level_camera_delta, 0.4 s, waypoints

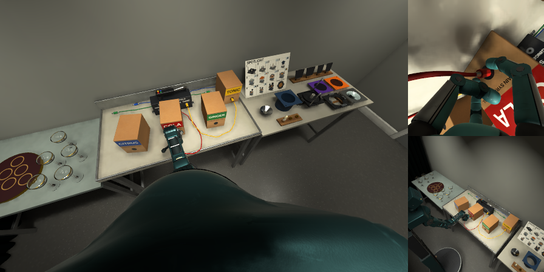R -194 811 481, -17 73 67, -18 -69 70, 40, tips 0 30 106, 24 14 152, -24 14 152. Base. Camera 1706, 0 86 51, 100 0 0

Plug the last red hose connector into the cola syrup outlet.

R498498502502505500501t500500499i500500500m500500500 B500500500
